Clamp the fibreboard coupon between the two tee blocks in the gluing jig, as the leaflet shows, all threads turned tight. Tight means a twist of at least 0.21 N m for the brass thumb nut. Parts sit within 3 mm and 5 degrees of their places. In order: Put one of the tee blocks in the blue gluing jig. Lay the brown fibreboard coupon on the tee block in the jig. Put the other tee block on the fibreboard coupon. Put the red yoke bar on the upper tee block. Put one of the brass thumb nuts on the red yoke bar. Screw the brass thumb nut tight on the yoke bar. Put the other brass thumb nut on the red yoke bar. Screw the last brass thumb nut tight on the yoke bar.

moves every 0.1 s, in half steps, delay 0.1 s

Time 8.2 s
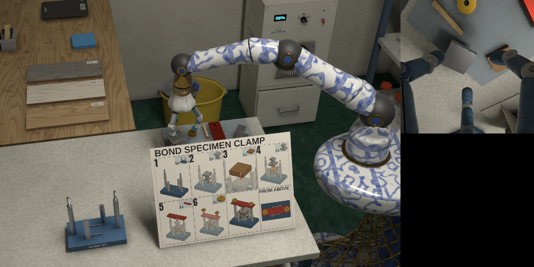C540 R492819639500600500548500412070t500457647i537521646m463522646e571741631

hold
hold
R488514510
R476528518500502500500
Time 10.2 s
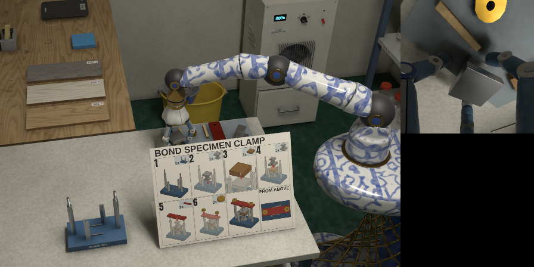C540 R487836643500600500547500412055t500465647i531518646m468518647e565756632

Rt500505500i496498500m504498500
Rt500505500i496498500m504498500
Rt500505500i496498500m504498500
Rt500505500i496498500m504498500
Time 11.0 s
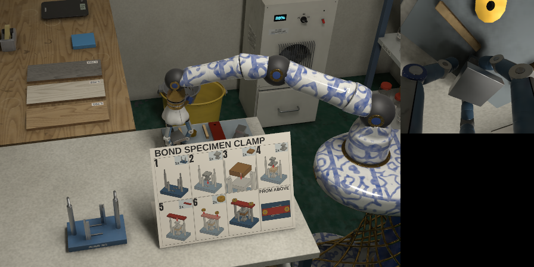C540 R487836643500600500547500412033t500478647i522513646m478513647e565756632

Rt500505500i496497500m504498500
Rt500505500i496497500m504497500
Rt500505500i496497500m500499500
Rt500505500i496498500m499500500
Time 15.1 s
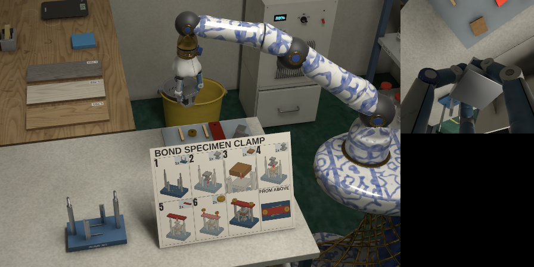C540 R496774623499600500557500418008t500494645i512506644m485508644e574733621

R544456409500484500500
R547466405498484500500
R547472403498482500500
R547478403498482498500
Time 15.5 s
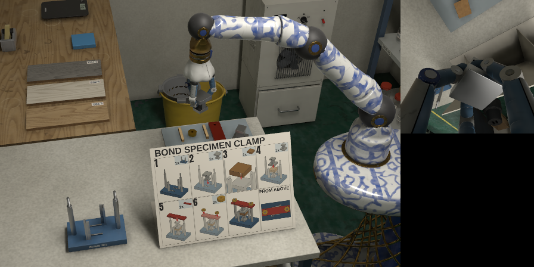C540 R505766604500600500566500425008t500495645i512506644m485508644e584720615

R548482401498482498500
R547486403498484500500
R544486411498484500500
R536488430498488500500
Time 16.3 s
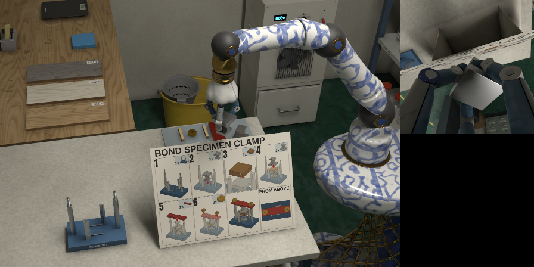C540 R520762575500600501578500438008t500495645i512506644m485508644e594712605

hold
Rt501509494
hold
R502498500
R502500500
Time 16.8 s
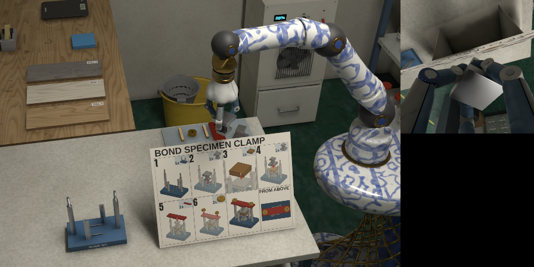C540 R519762575500600500578500438008t500495644i512506644m484508644e594712605

hold
R500498500
hold
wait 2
B499503498
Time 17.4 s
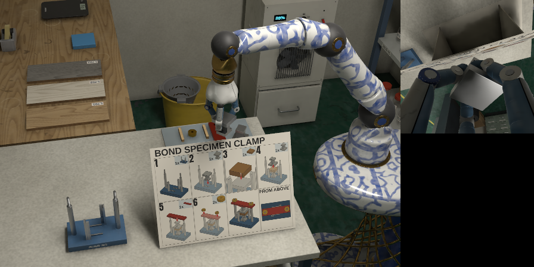C540 R519762575500600500578500438007t500495644i512506644m485508644e594712605

B497507495
B495510492
B494513490
B493516488
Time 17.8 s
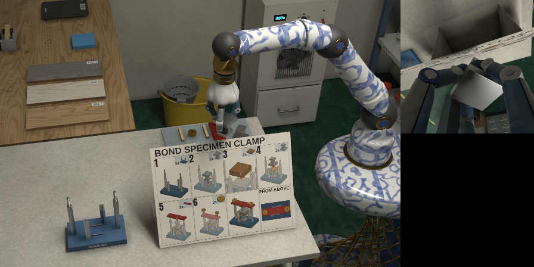C540 R520762574500600500577500437007t500495644i512506644m485508644e595712604

Rt501508495i487495493m512496495 B491519486
B489523483
B488526481
B487529479
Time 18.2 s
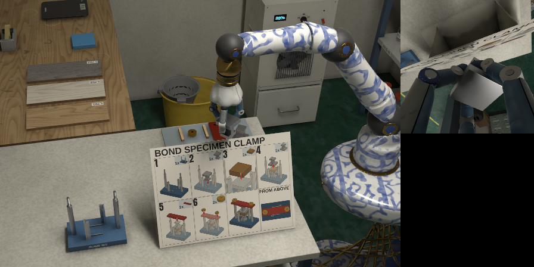C540 R523762572500600500574500433007t500495644i511506644m485508644e598712599

B485531477
B484534475
B483536473
B483538471
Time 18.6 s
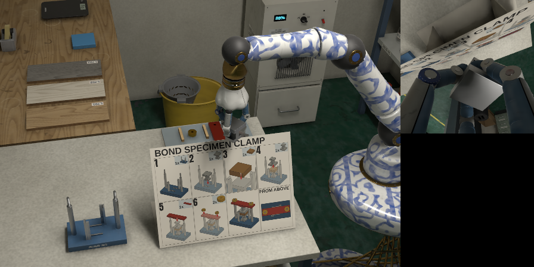C540 R527762568500600500570500428007t500495644i511506644m485508644e604712590

B482540470
B481542470
B480543469
B480544467
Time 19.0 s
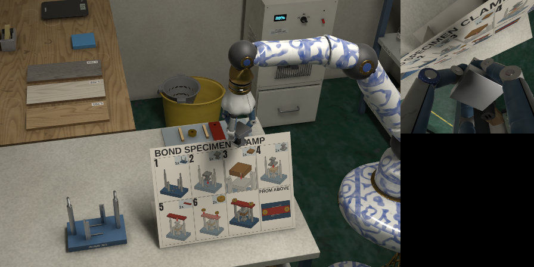C540 R531762563500600500563500423007t500495644i511506644m485508644e609712578

Rt501508495i486495493 B480545466
Rt501508495 B480546466
Rt501508495 B479546466
Rt501508495 B479546466
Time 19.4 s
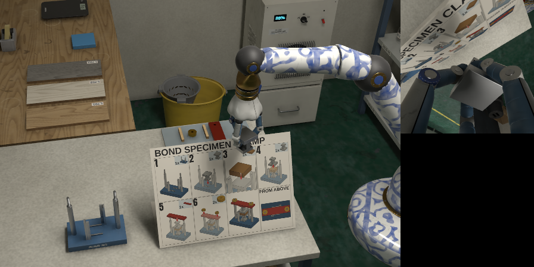C540 R535762557500600500555500417007t500495644i511506644m485508644e615712564

Rt501508495 B479546467
Rt501508495 B480545467
Rt501508495 B480544467
Rt501508495 B480544468
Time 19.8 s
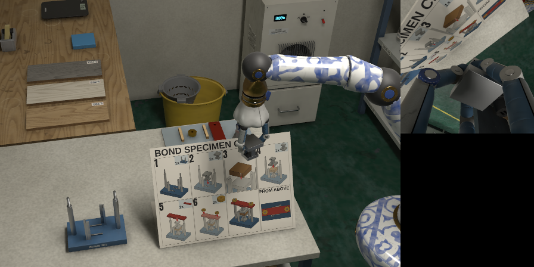C540 R539762550500600500547500412007t500495644i511506644m485508644e619712549

Rt501508495 B480543469
Rt501508495 B481541470
Rt501508495 B482539471
Rt501508495 B483537472
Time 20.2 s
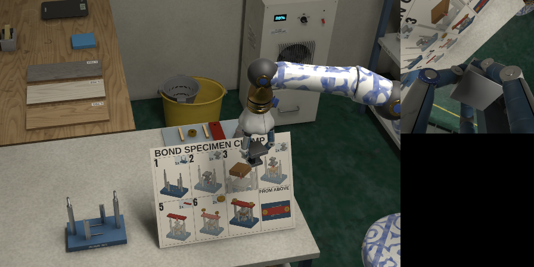C540 R541762543500600500539500408007t500495644i511506644m485508644e621712535

Rt501508495 B484535474
Rt501508496 B485533476
Rt501508496 B486530478
Rt501508495 B488527480
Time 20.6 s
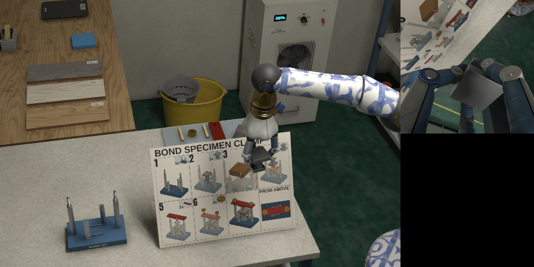C540 R543762538500600500532500405007t500495644i511506644m485508644e622712524

Rt501508495 B489524482
Rt501508495 B490522484
Rt501507495 B491518486
Rt501507495 B493515489
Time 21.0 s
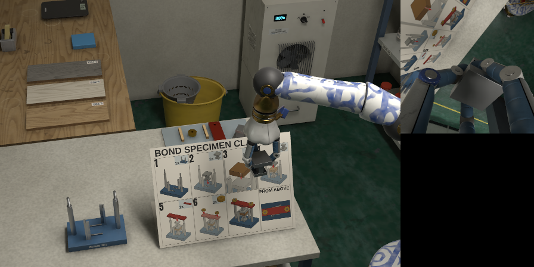C540 R544762534500600500527500404007t500495644i511506644m485508644e622712515

Rt501507496 B495511491
Rt501508496 B496508494
Rt501508496 B497505497
Rt501508496
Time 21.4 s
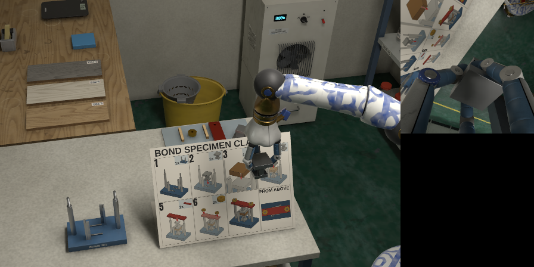C540 R544762532500600500525500403007t500495644i511506644m485508644e622712511

Rt501507495
Rt502507495
Rt502507495
Rt501508496
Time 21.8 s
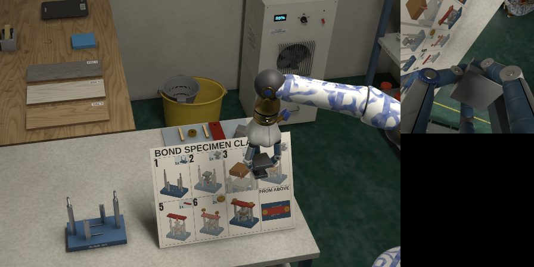C540 R545762532500600500525500403007t500495644i511506644m485508644e622712511

Rt501508496
Rt502508496
Rt502507496
Rt502507495
Rt502507495
Rt502507496i485496493
Rt502507496 B501502498
Rt502507496 B503508495
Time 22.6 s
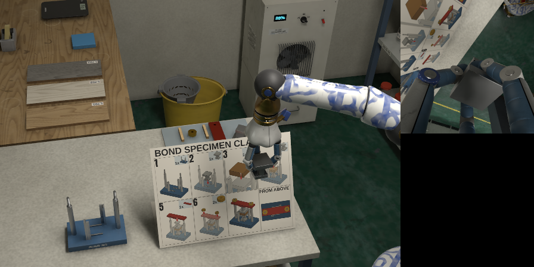C540 R545762532500600500525500403007t500495644i511506644m485508644e622712511

Rt502507496i486496493 B505515491
Rt502507496 B508521487
Rt502507496 B511527482
Rt502507496m512497495 B513534478
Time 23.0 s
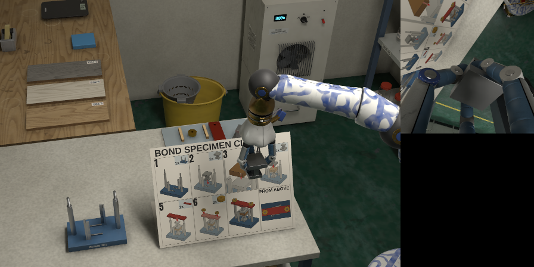C540 R540762532500600500522500402007t500495644i511506644m485508644e618712509

Rt502507496 B515540474
Rt502507496 B518545471
Rt502507496 B520550468
Rt502507496 B522555465
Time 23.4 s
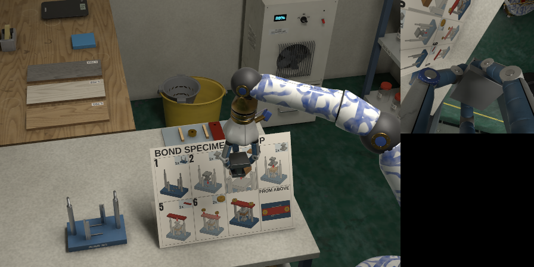C540 R529762533499600500514500401007t500495644i511506644m485508644e606712504

Rt502507496 B524559462
Rt502507496 B526562460
Rt502507496 B527565458
Rt502507496 B527567456
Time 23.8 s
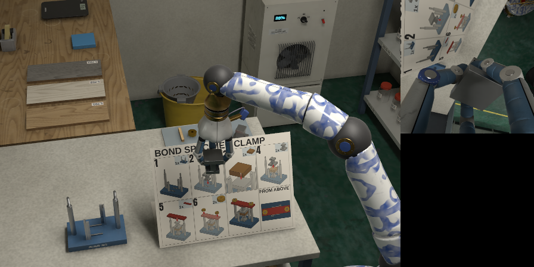C540 R513762536500600500503500400007t500495644i511506644m485508644e587712499

Rt502507496 B528569456
Rt502507496 B529570455
Rt502507496 B529570455
Rt502507496 B529569455
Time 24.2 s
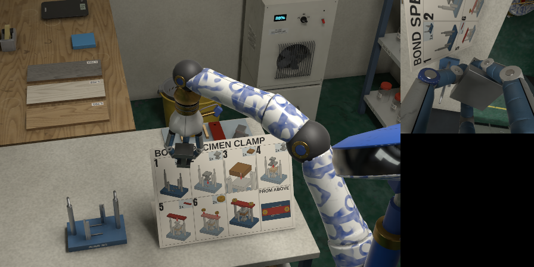C540 R495762542500600500490500401007t500495644i511506644m485508644e563712495

Rt502507496 B528568456
Rt502507496 B527566457
Rt502507496 B526564458
Rt502507496 B525561460
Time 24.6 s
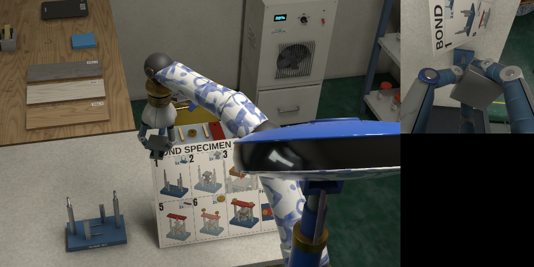C540 R478762549500600500477500403007t500495644i511506644m485508644e540712495

Rt502507496 B524558463
Rt502507496 B522554466
Rt502507496 B519549469
Rt502507496 B517544472
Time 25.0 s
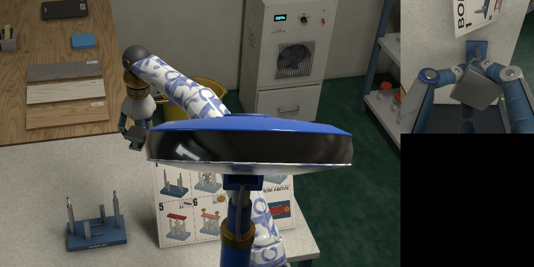C540 R464762558500600500467500406007t500495644i511506644m485508644e520712497

Rt502507496 B515538475
Rt502507496 B513532479
Rt502507496 B510526483
Rt502507496 B507520487
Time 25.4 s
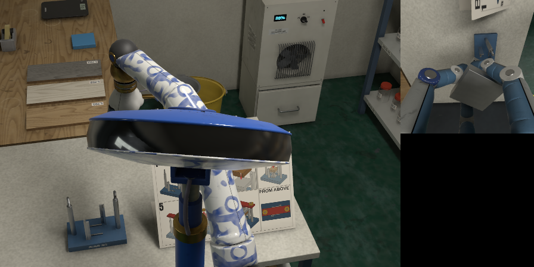C540 R457762564500600500461500408007t500495644i511506644m485508644e506712499

Rt502507496 B505513492
Rt502507496 B503506496
Rt502507496
Rt502507496
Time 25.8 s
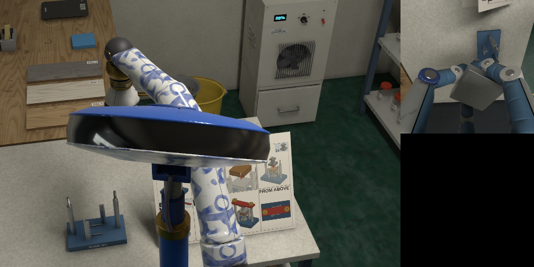C540 R454762566500600500459500409007t500495644i511506644m485508644e502712501

Rt502507496
Rt502507496
Rt502507496
Rt502507496
Rt502507496
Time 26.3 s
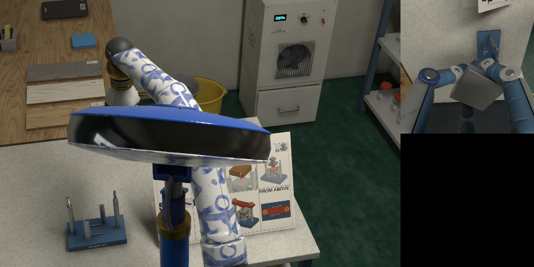C540 R454762566500600500459500409007t500495644i511506644m485508644e502712501

Rt502507496
Rt502507496
Rt502507496
R497502495500498500500t502507496
R487516485500490500500t502507496
R473532472502480500500t502507496
R461548460504470503500t502507496
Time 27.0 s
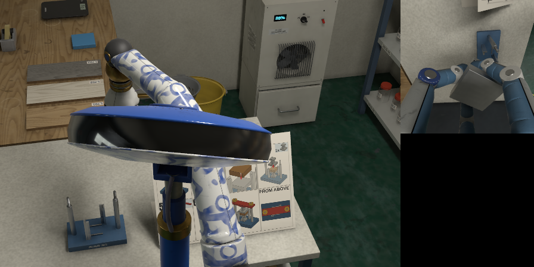C540 R453764564500600500461500408007t500495644i511506644m485508644e502711500

R453560450504464503500t502507496
R450566445506462501500t502507496
R449568447506462501500t502507496
R451572450504464501500t502507496i485496493
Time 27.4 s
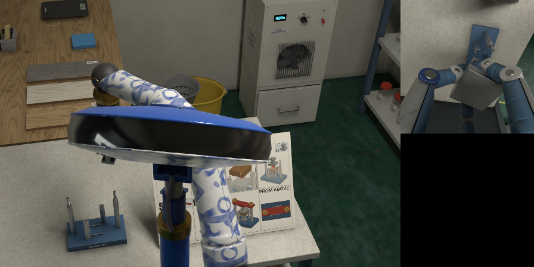C540 R444776555499600503485503401007t500495644i511506644m485508644e502708495

R456576455504466501500t502507496m512496495
R461584460504472501500t502507496i486496493
R470588468502478500500t502506497
R480590478502484500500t502506496
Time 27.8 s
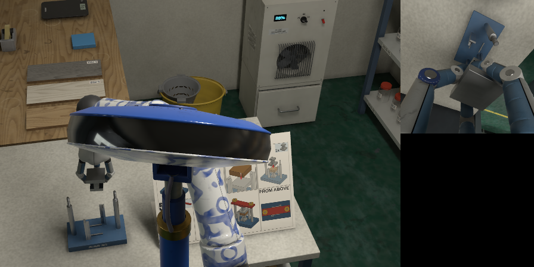C540 R435793546498600506509506401007t500495644i511506644m485508644e499709495

R488582488502490500500t502507496
R495564493t502507496
R500540498t502506496
R502516500500500502500t502506496
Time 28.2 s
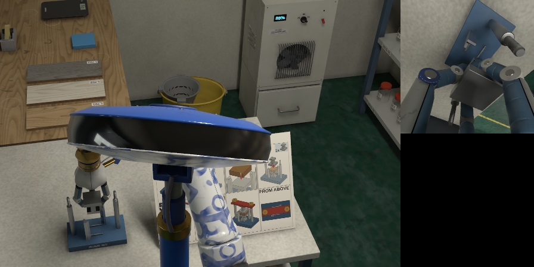C540 R431811542497600506518507402007t500495644i511506644m485508644e495713499

Rt502506496
Rt502507496
Rt502507497
R500500500500500498500t502506497
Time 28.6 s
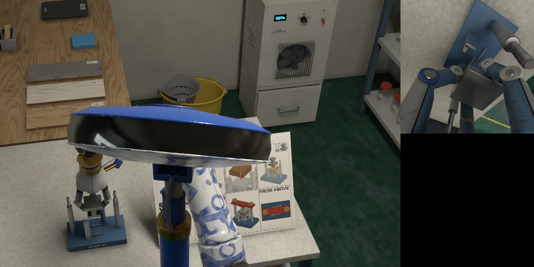C540 R431813542497600506518507402007t500495644i511506644m485508644e495714500

R499510504499500496500t502506496
R497522504499498494500t502506496
R499530504t502506496
R500530500t502506497
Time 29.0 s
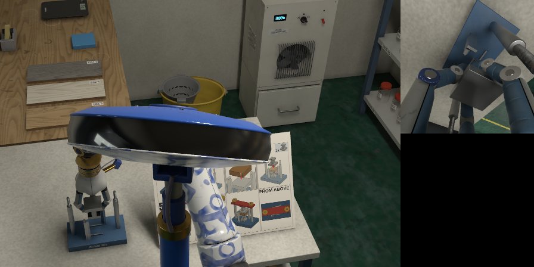C540 R431816543499600506518506402007t500495644i511506644m485508644e493715501

R502526500t502506497
R500522498t502506496
R500516498t502507496
R500514500t502506496
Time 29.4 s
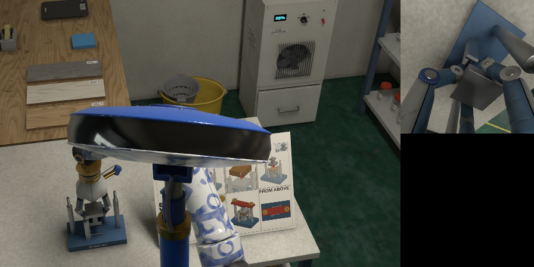C540 R431822543500600506519506402007t500495644i511506644m485508644e491718503

R502520500t502506497
R502524500t502506497
R500524500t502506497
R500518500t502506496m513497495
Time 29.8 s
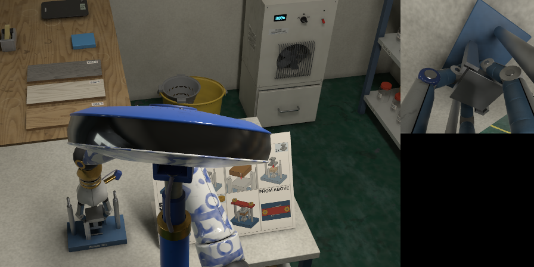C540 R431827543500600506519506402007t500495644i511506644m485508644e490720505

R500508500t502506496
Rt502506497
Rt502506497i486496494
Rt502506497
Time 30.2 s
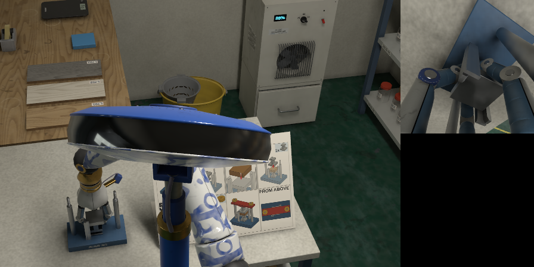C540 R431830543500600506519506402007t500495644i512506644m485508644e489721505

Rt502506496
Rt502506496i485496492
Rt502506497
Rt502506497i486496493
Rt502506496i487496494
Rt502506496
Rt502506497i486496494
R502500498t502506496i486496493
R500504498498502500500t502506497i485496493
R500508500t502506497
R500512500t502506496i486496493
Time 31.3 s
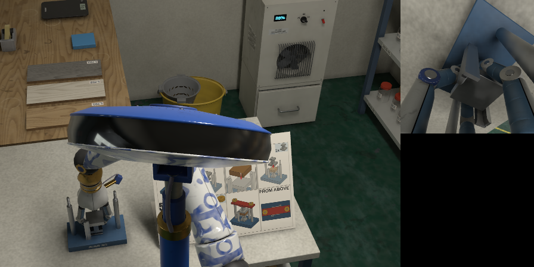C540 R431831543500600506518506402007t500495644i511506644m485508644e489721506

R500510500t502506496
Rt502506496
Rt502506497
Rt502506497
Rt502506497
R500498500t502506497
Rt502506497
Rt502506497
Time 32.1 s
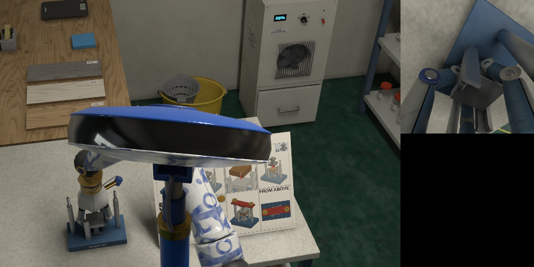C540 R431832543500600506518506402007t500496644i511506644m485508644e488722506

Rt502506497
R500498500t502506497
Rt502506496i486497494
Rt502506496m513496494
Rt502505497
R500500500t502504498i489497495m510497496
Rt501502499i496499498m504499499
R500502498t500499500i500501500m500500501
Rt500499500i501501500m499501500
Rt500498500i501501500m499501500
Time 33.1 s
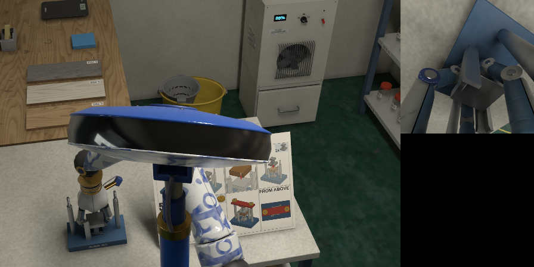C540 R431833543500600506518506402010t500495644i513507645m484509645e488722506

Rt500498500i501501500m498502500
R500500500t500493500i504503500m495503500
Rt500482501i512507501m488508501
Rt500478502i516510502m480512501
Rt500477502i520512502m475515501
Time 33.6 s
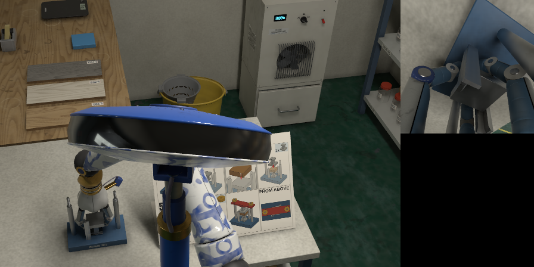C540 R431833543500600506518506402023t500486645i517510645m479512645e488722506

Rt500480501i520512501m481511501
Rt500486500i511506500m492505500
Ri503502500m500500501
Rm504498500
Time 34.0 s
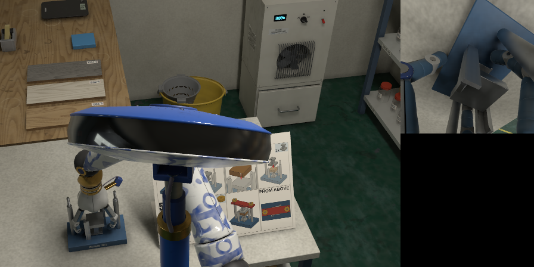C540 R431833543500600506518505402076t500459647i539523647m456526646e488722506

Rm504497500
Rm504497500
Rm503498500
hold
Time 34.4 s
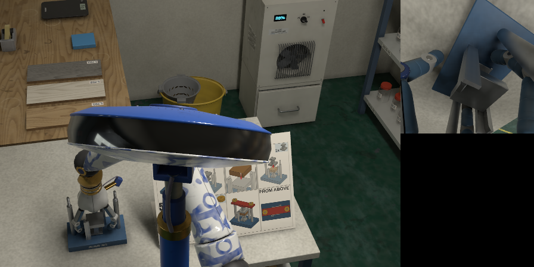C540 R431833543500600506518506402073t500456646i538522647m461522647e488722506

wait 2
R500500498
hold
R498500498
R498498498
R501498496
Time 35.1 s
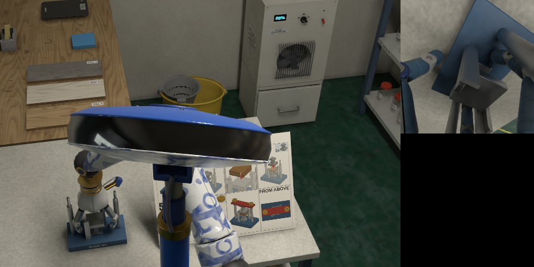C540 R431833542500600506518506402072t500456646i538522647m461522647e488722506

R501500496
hold
R498500498
hold
